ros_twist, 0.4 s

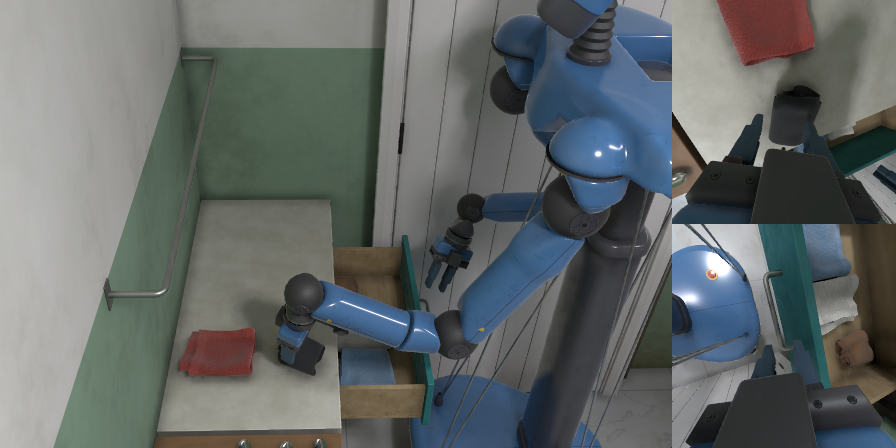R 209 -164 755, 35 26 -90, 94 -5 35, 28. L 570 137 863, 9 -29 -95, -45 -87 22, 58. Base. Camera 543 1187 2014, -4 -79 -62, -100 4 2

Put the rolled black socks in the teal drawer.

right_twist: {linear: {x: -0.012, y: 0.001, z: -0.033}, angular: {x: -0.01, y: -0.05, z: 0.08}}
right_gripper: {position: 0.028}
left_twist: {linear: {x: 0.000, y: -0.003, z: -0.006}, angular: {x: -0.04, y: 0.03, z: 0.04}}
left_gripper: {position: 0.058}
cmd_vel: {linear: {x: 0.000, y: 0.000}, angular: {z: 0.000}}
